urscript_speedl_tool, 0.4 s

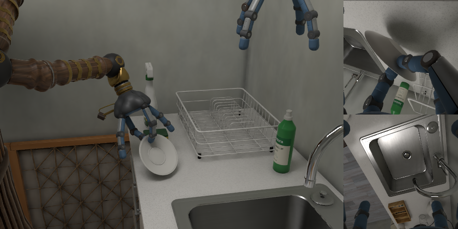R 254 173 894, 2 100 3, 61 1 -79, 195, tips 0 -110 179, 109 0 179, 0 109 179, -109 0 179. L -79 565 1081, 43 84 -34, -63 55 55, 0, tips 0 4 174, 117 0 177, 0 -12 173, -117 0 177. Camera 670, 0 40 92, 100 0 0

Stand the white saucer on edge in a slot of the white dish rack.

speedl(in_tool([0.000, 0.001, 0.000, 0.00, 0.00, 0.00]), a=5) # right
rq_move(0) # right
set_thumb([0.000, 0.000, 0.000]) # right
set_index([0.000, 0.000, 0.000]) # right
set_middle([0.000, 0.000, 0.000]) # right
set_ring([0.000, 0.000, 0.000]) # right
speedl(in_tool([-0.077, -0.138, -0.196, -0.66, -0.20, 0.33]), a=5) # left
rq_move(255) # left
set_thumb([0.000, 0.000, 0.000]) # left
set_index([0.000, 0.000, 0.000]) # left
set_middle([0.000, 0.000, 0.000]) # left
set_ring([0.000, 0.000, 0.000]) # left
